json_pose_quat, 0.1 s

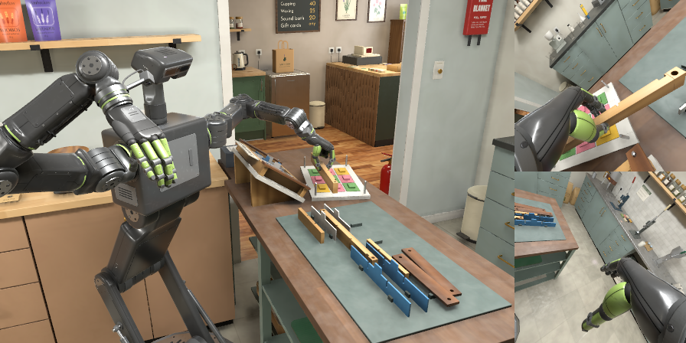R 359 -298 397, 0 0 -100, 100 0 0, 96, tips 15 -12 123, 21 106 124, 4 106 125, -13 107 122, -28 104 102. L 308 538 133, 1 0 -100, -72 -69 -1, 12, tips 15 -33 124, 24 -60 126, 6 -60 125, -10 -42 56, -22 -42 51. Base. Camera 989 -770 687, -57 74 -36, 80 60 -3
{"right": {"position": [0.359, -0.298, 0.397], "rotation": [0.003, -0.707, -0.707, -0.001], "gripper": 0.096, "thumb": [0.015, -0.012, 0.123], "index": [0.021, 0.106, 0.124], "middle": [0.004, 0.106, 0.125], "ring": [-0.013, 0.107, 0.122], "little": [-0.028, 0.104, 0.102]}, "left": {"position": [0.308, 0.538, 0.133], "rotation": [0.005, -0.920, 0.392, -0.006], "gripper": 0.012, "thumb": [0.015, -0.033, 0.124], "index": [0.024, -0.060, 0.126], "middle": [0.006, -0.060, 0.125], "ring": [-0.010, -0.042, 0.056], "little": [-0.022, -0.042, 0.051]}, "base": [0.000, 0.000, 0.000]}

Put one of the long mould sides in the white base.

{"left": {"position": [0.269, 0.575, 0.133], "rotation": [0.005, -0.916, 0.400, -0.006], "gripper": 0.000, "thumb": [0.018, -0.061, 0.112], "index": [0.021, -0.043, 0.119], "middle": [0.005, -0.048, 0.119], "ring": [-0.011, -0.042, 0.056], "little": [-0.021, -0.041, 0.052]}}
